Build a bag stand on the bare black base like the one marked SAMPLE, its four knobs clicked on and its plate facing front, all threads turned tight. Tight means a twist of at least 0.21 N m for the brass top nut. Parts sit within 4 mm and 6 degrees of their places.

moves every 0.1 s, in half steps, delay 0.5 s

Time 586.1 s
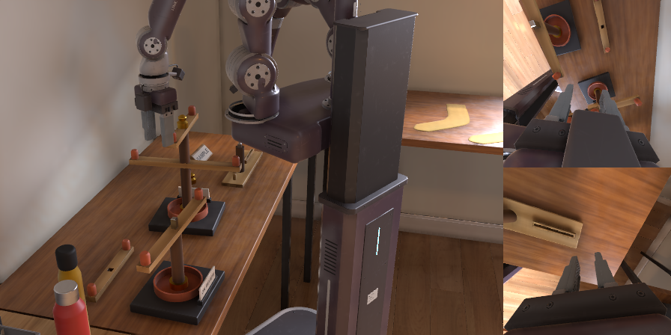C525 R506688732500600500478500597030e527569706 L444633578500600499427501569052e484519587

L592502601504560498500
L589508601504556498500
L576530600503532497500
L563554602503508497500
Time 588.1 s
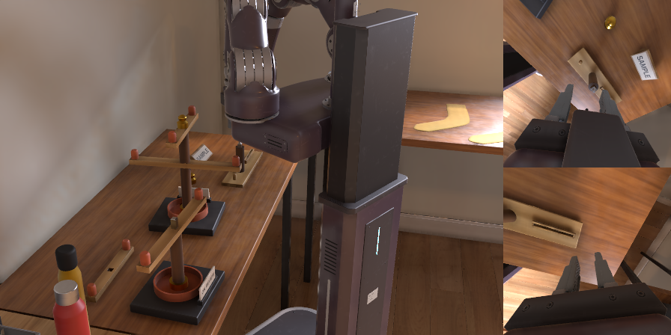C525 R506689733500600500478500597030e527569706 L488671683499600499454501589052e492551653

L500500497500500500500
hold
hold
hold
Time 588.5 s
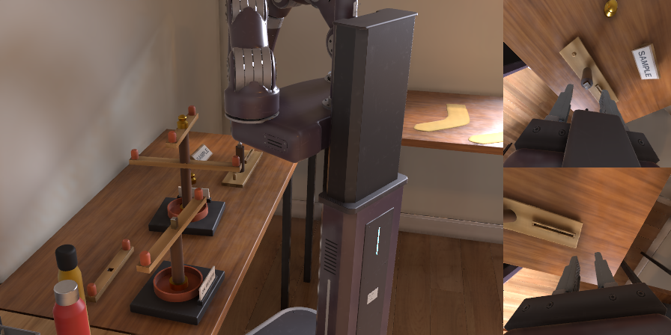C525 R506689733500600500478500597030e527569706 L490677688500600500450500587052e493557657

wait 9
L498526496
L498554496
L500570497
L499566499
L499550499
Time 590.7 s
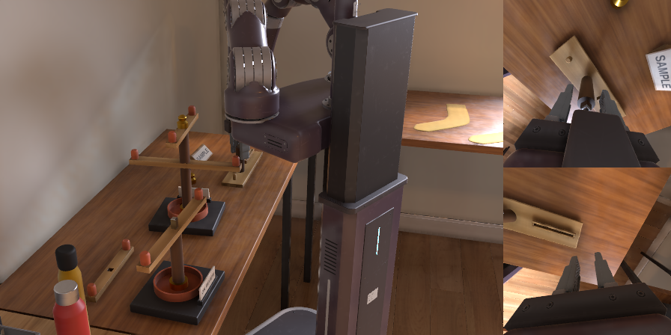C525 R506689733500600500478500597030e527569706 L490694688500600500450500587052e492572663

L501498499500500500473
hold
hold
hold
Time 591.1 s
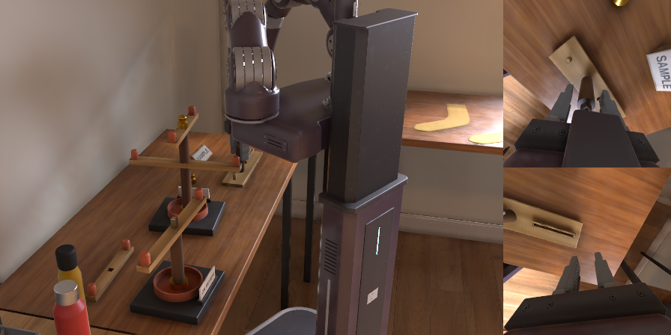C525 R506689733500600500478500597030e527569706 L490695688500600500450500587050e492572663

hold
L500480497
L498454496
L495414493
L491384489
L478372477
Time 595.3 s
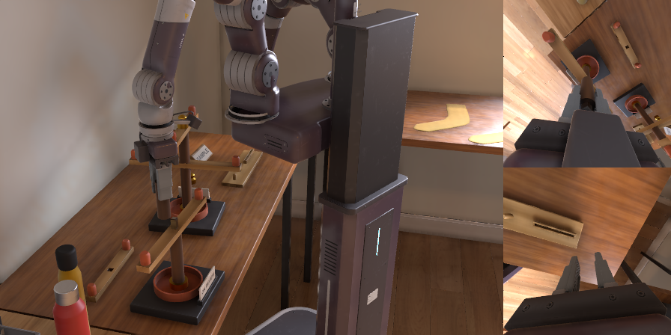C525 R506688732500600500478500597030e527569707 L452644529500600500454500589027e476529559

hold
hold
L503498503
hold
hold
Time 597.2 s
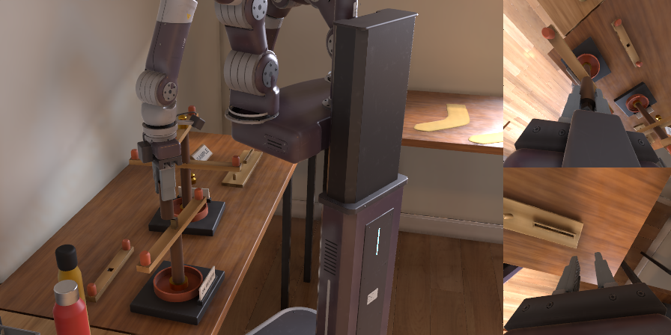C525 R506688732500600500478500597030e527569707 L454645530500600500454500589027e476529559

L504504501
L503506500
L501508499
L503508500
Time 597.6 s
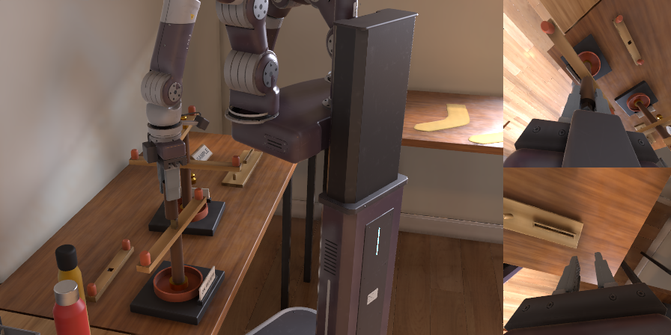C525 R506688732500600500478500597030e527569707 L456646531500600500454500589027e477529560

L501510501
L501510501
L501510499
L501510499
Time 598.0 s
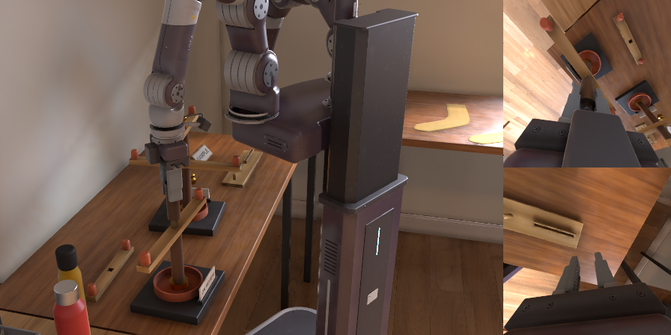C525 R506688732500600500478500597030e527569707 L457647531500600500454500589027e477529559

L503510500
L501510501
L501510501
L503506500
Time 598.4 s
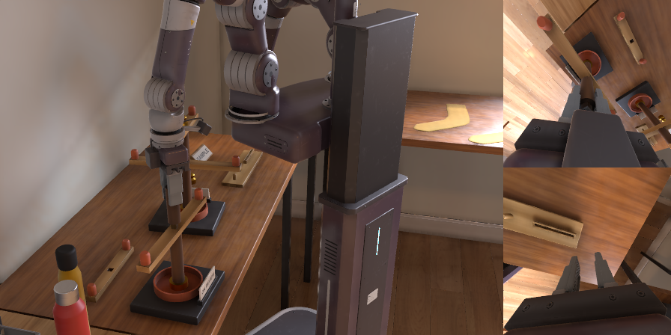C525 R506688732500600500478500597030e527569707 L457649531500600500454500589027e476530558

L503504500
hold
hold
hold
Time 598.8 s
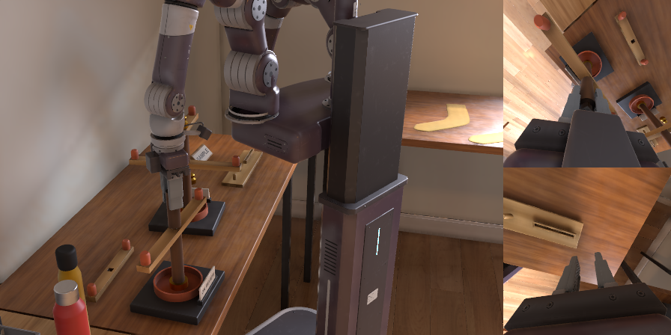C525 R506688732500600500478500597030e527569707 L457652531500600500454500589027e475532556

L501500499500500500511
hold
hold
L501498501
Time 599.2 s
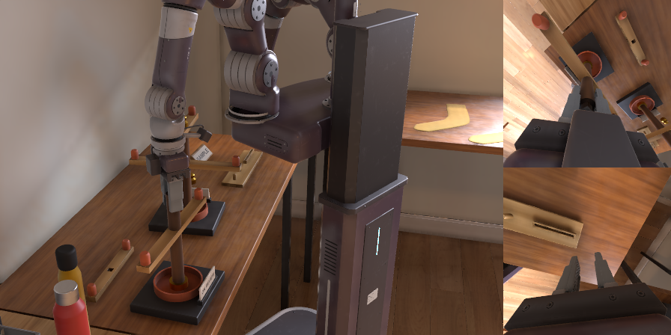C525 R506688732500600500478500597030e527569707 L457653531500600500454500589027e475533555

hold
hold
hold
L503480500
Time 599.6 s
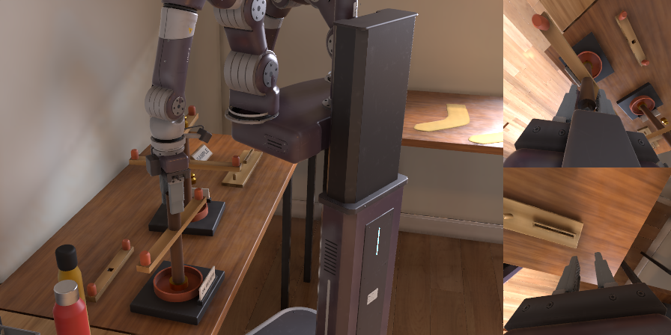C525 R506688732500600500478500597030e527570707 L457653531500600500454500589038e475533555

L503458500
L503432500
L500414500500496500514
L493394499500486500500
L479394497500478500500
L447444489501472499500
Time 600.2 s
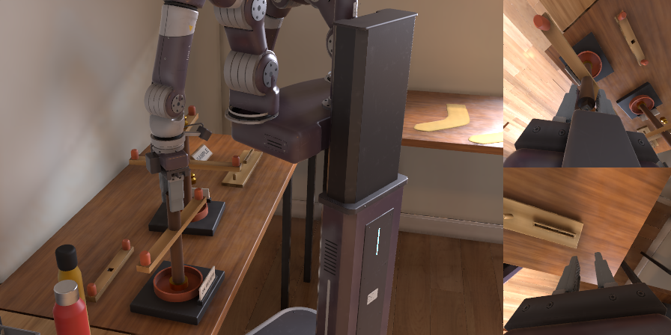C525 R506688732500600500478500597030e527569707 L457650531500600500454500589038e475532556

L420510483503472500500
L413568482503472500500
L422598488501470501500
L432610500499470501500
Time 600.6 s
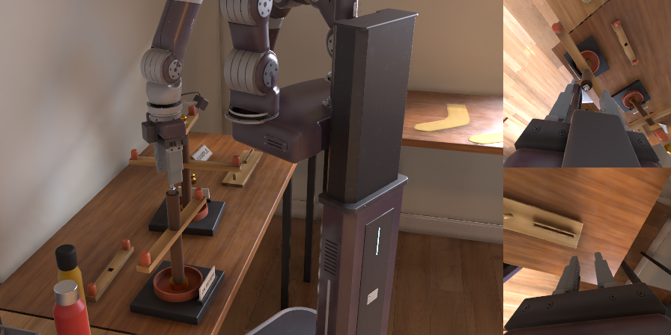C525 R506688732500600500478500597030e527569706 L456632531500600499448500586052e482524567

L438612511499472501500
L443612523499472501500
L446614532500472503500
L452612543500470503500
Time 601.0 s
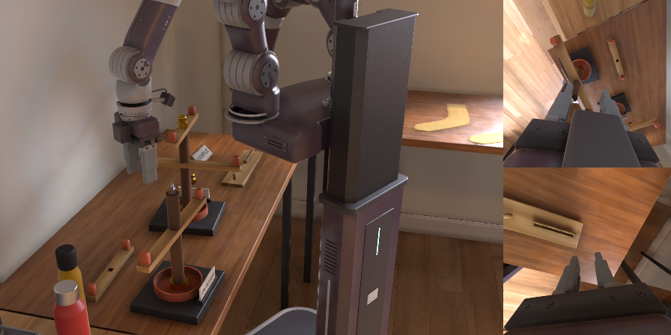C525 R506688732500600500478500597030e527569707 L441636528501600500432500573052e475526564

L458610554500470503500
Re501500499 L463610561497472503500e428582510
L467608562497472503500
L471602558500474503500
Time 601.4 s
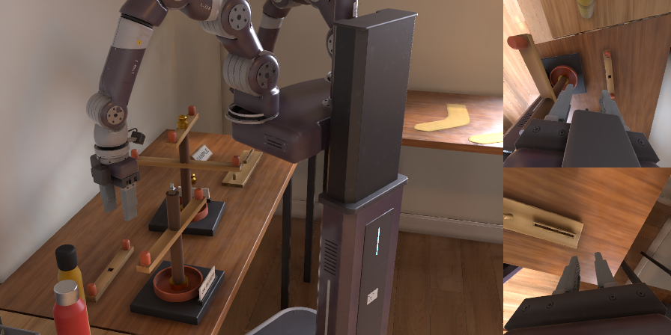C525 R506688732500600500478500597030e527569707 L428659531501600500418501558052e458541555

L475592551500476503500
L483570536500482503500
L492550523500488503500
L499526510
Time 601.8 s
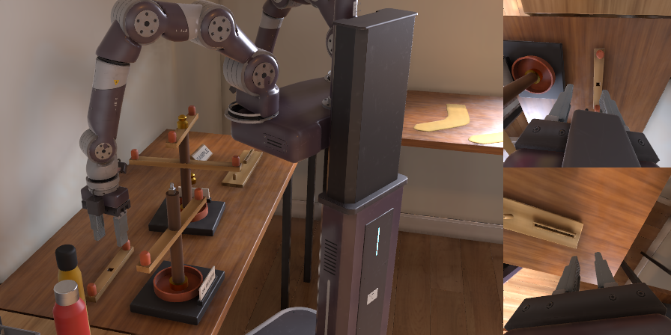C525 R506688732500600500478500597030e527570706 L419682542501600500408501540052e443558554

L502508504501498501500
hold
hold
hold
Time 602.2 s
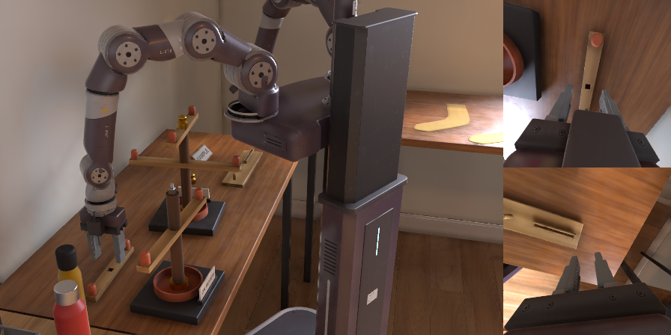C525 R506688732500600500478500597030e527570706 L414699550501600500403501526052e433574559

hold
hold
L503512500
L504526501500498500500
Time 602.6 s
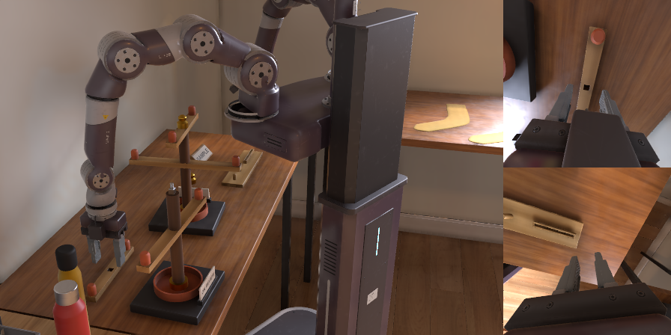C525 R506688732500600500478500597030e527570706 L413701551500600500403500524052e432577559

L504534501
L503530500
L503524500
L503514500
L503506500
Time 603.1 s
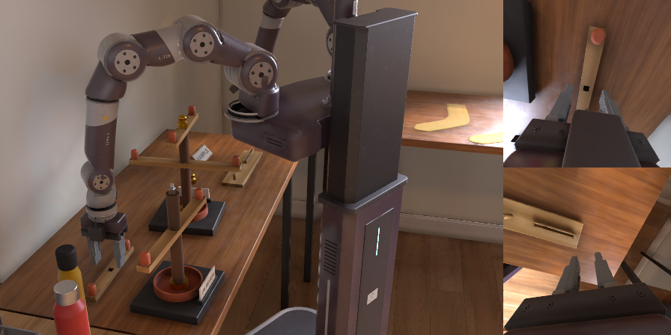C525 R506688732500600500478500597030e527570706 L413703551500600500403500524052e432578559

L503502500
hold
hold
L501498501500500500460
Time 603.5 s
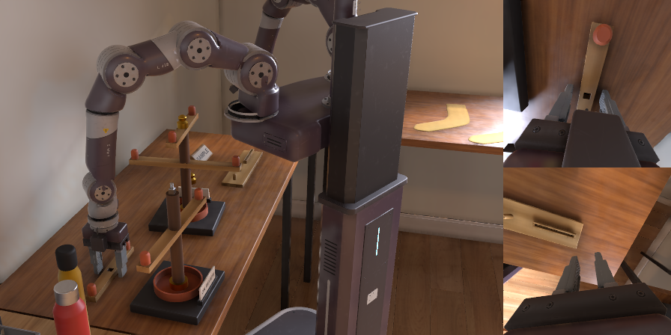C525 R506688732500600500478500597030e527570706 L413709551500600500403500523052e431585558

L501498501500500500460
L503498500499500501465
hold
L503498500500500500500
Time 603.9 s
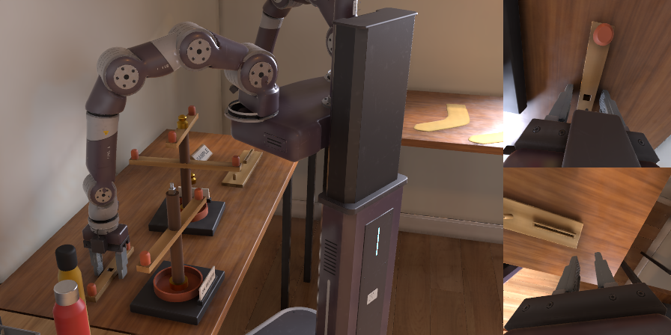C525 R506688732500600500478500597030e527570706 L414710551500600500403500523052e431586558

hold
hold
L501464499500510500500
L501428499500522500500
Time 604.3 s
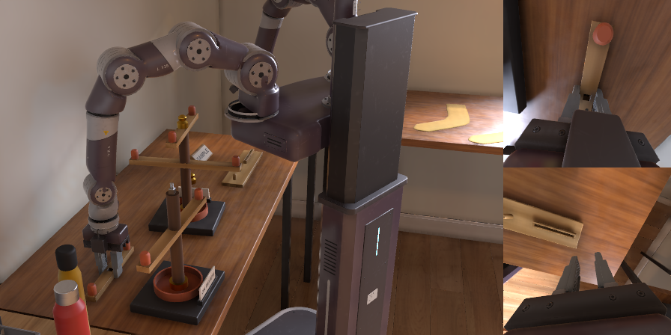C525 R506688732500600500478500597030e527570706 L414710551500600500403500523027e431586559

L503390500500538500500
L503370500500552500500
L501360501500560500500
L503360500501560499500
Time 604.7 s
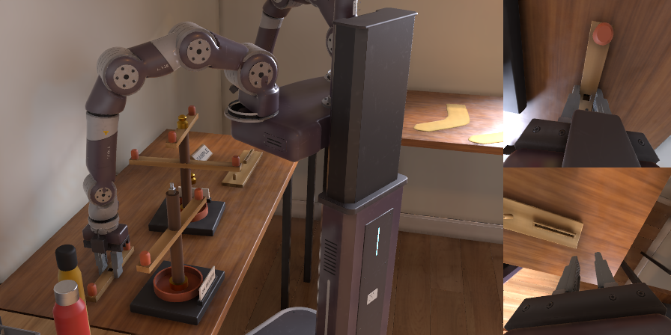C525 R506688732500600500478500597030e527570706 L414710551500600500403500523027e431586559

L504360498501560499500
L508360494500560497500
L522362488500562497500
L537366480501562499500
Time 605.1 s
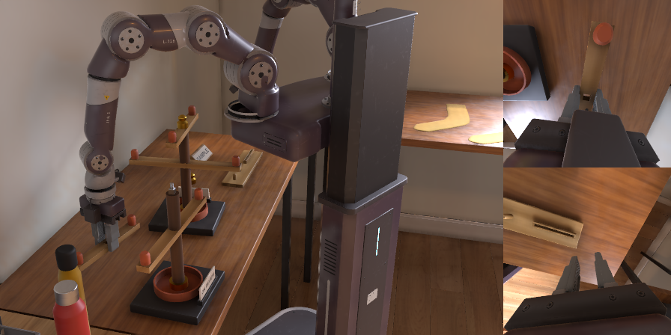C525 R506688732500600500478500597030e527570706 L414687551499600500414499551027e435567560

L561384466501560499500
L583404454500560497500
L602432442500562497500
L614460436500560497500
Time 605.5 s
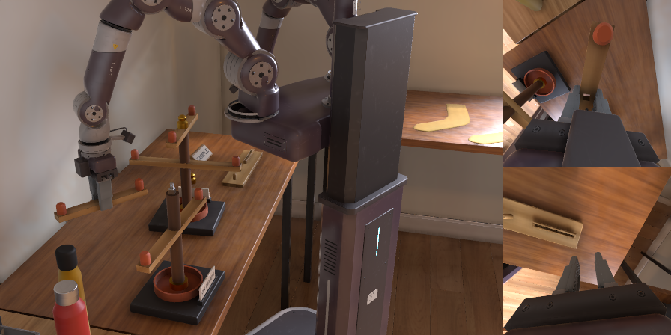C525 R506688732500600500478500597030e527570706 L414659551500600500443500582027e446545565

L612482438499554499500
L601492444499548499500
L576504459497538497500
L550512473497528497500
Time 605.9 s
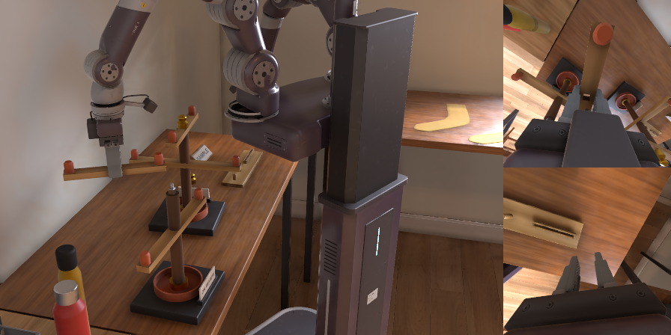C525 R506688732500600500478500597030e527570706 L428637543500600500484500599027e464529568

L525510485
hold
hold
hold
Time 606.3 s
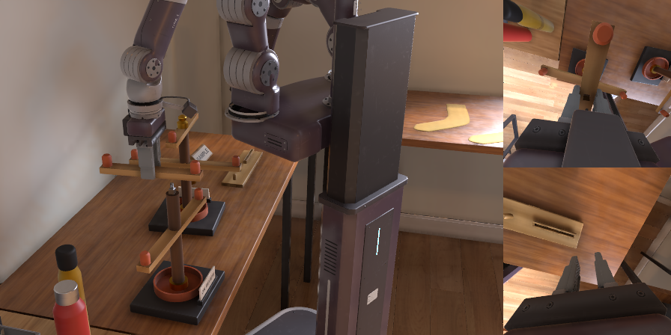C525 R506688732500600500478500597030e527570706 L449634531500600501521499598027e478524566

hold
hold
L503498500
hold
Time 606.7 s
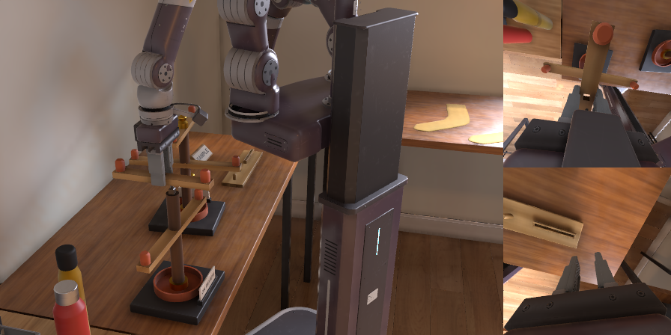C525 R506688732500600500478500597030e527570706 L453636528501600499530500596027e479525563

hold
L504498501
L507500504
L510502507
L512502508
L512502508
L512502508
L512502505
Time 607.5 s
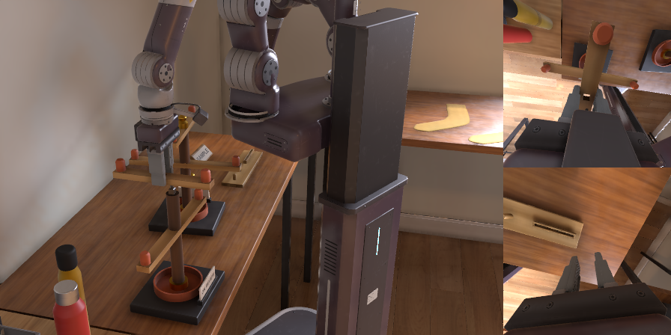C525 R506688732500600500478500597030e527570706 L453636529501600499529500596027e479525564

L512502505501502501500
L510502507
L507502504500500500500
L504504501
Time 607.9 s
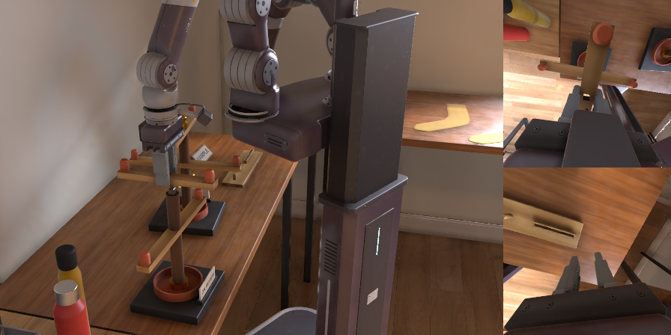C525 R506688732500600500478500597030e527570706 L455637530501600499529500596027e480524564

L503506500
L501508501
L501508501
L503510500
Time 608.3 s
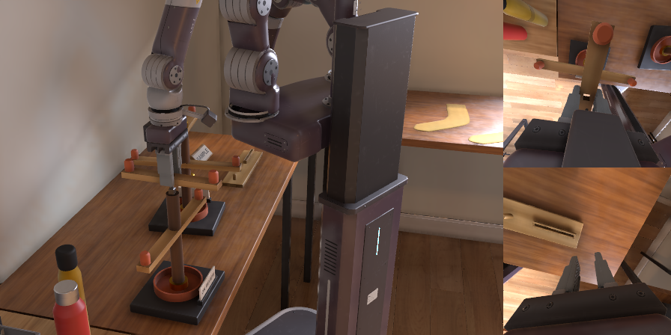C525 R506688732500600500478500597030e527570706 L457637531501600500530500595027e481524564

L501510499
L501510499
L501510501
L501510501
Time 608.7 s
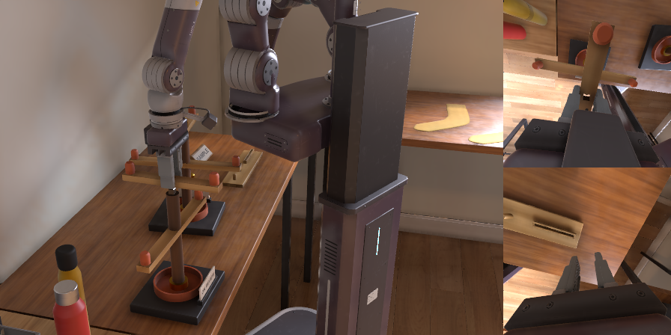C525 R506688732500600500478500597030e527570706 L457639531501600500530500595027e481525564

L503510500
L503508500
L503506500
L501504501
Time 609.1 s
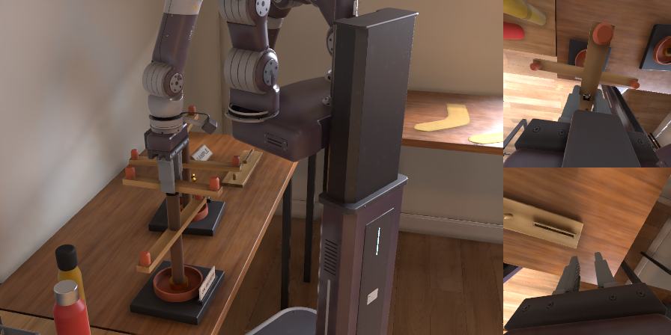C525 R506688732500600500478500597030e527570706 L457642531501600500530500595027e479526562

hold
hold
hold
L501502499500500500510
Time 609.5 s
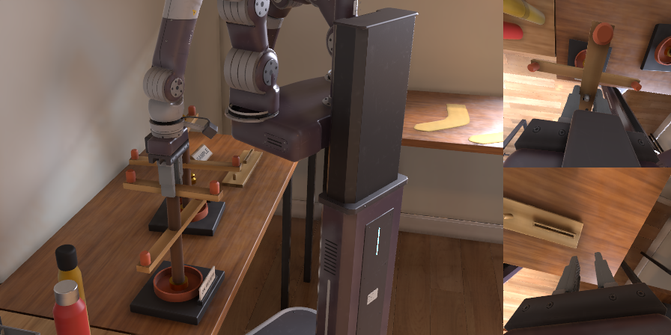C525 R506688732500600500478500597030e527570706 L457644531501600500530500595027e478527561

hold
hold
hold
hold
hold
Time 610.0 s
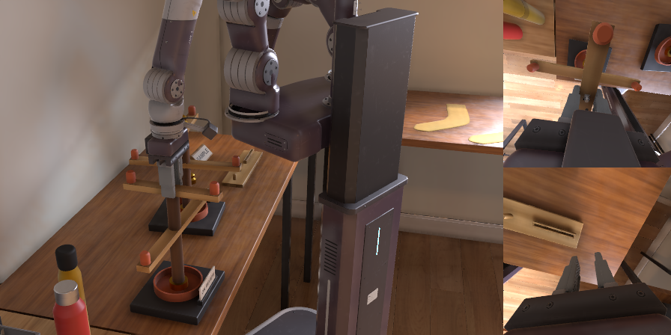C525 R506688732500600500478500597030e527570706 L457644531501600500530500595027e478527560

L503472500
L502446504500500500516
L494440524
L485448552500496500500
L484470586500486500500
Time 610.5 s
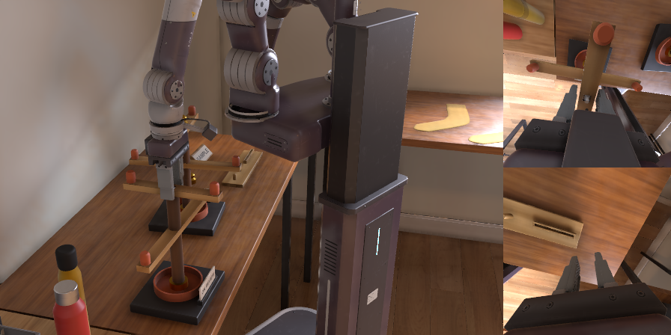C525 R506688732500600500478500597030e527570706 L457645531501600500530500595037e478528560

L485492614501476501500
L472520619503478500500
L458540611503484500500
L444556598503488500500
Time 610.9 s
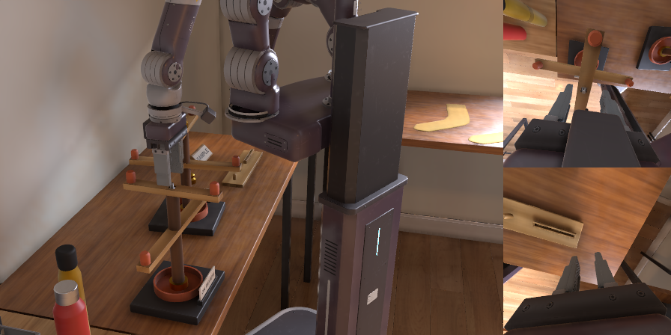C525 R506688732500600500478500597030e527570706 L456635534501600499530501596053e481523566

L437562594503492503500
L439564596503494503500
L447560604503492503500
L469544616503482503500
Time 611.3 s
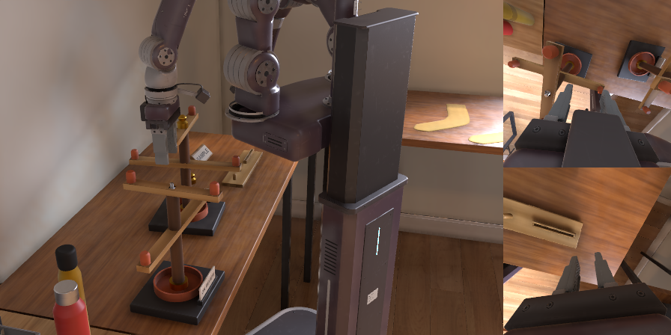C525 R506688733500600500478500597030e527570706 L451635556501600499516501599053e483520578

L489528626503472503500
L500518633503466503500
L502514633503464503500
L504516634504462501500
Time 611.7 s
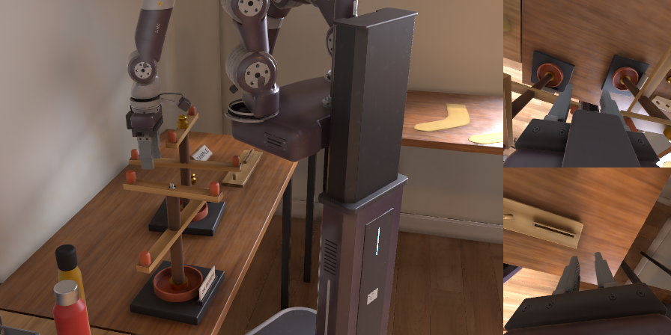C525 R506688732500600500478500597030e527570706 L439648576502600499510501599053e468526582

L504518634504458501500
L505522630503454500500
L507530629503454500500
L515548620
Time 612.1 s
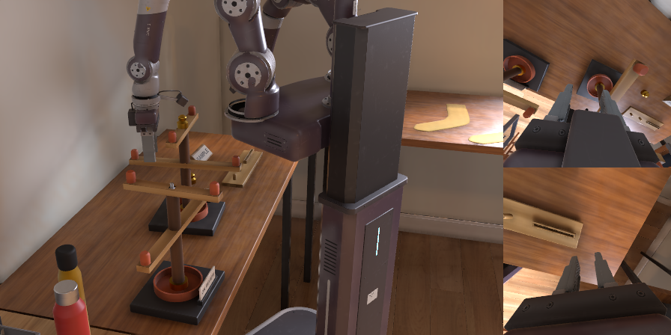C525 R506688732500600500478500597030e527569706 L436654602500600498490502600053e460531595

L521566612504498501500
L527578604504518501500
L531582599503528500500
L536588593503534500500
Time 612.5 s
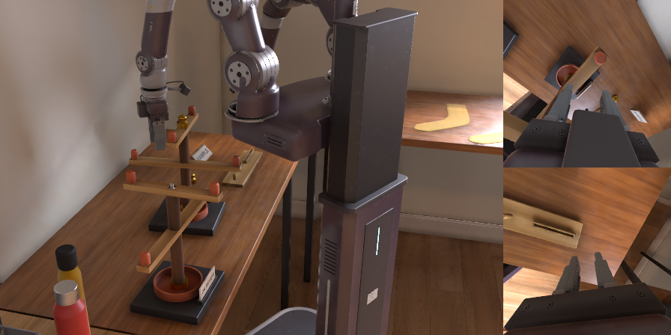C525 R506688732500600500478500597030e527569706 L436658629500600498461502592053e459536613

L540592586503534500500
L541588573503528500500
L538578562503522500500
L529562543503514500500
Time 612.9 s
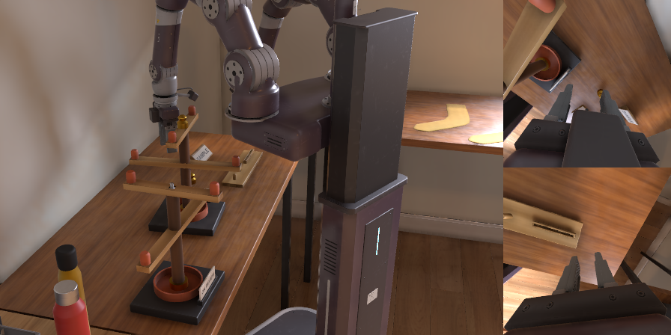C525 R506688733500600500478500597030e527569706 L440672651500600499461501592053e458548631

L518546528503508500500
L509524511503504500500
L504508504
L501500499
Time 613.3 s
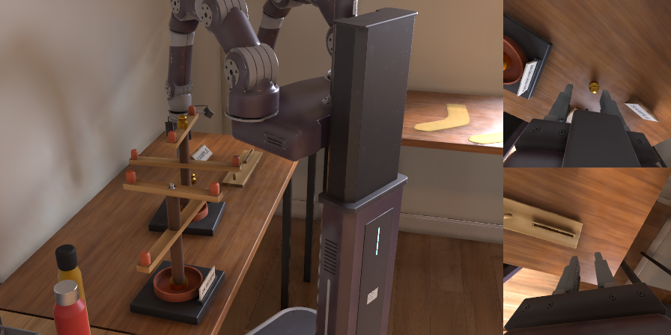C525 R506689733500600500478500597030e527569706 L448690668500600498482502598053e460566647

hold
hold
hold
hold
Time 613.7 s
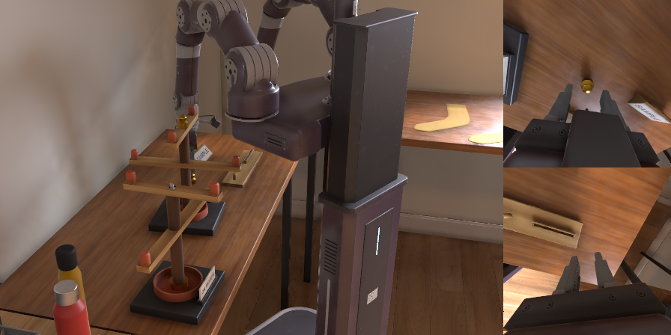C525 R506689733500600500478500597030e527569706 L451698673500600499487501599053e463575653

L500498497
hold
hold
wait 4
L503516500
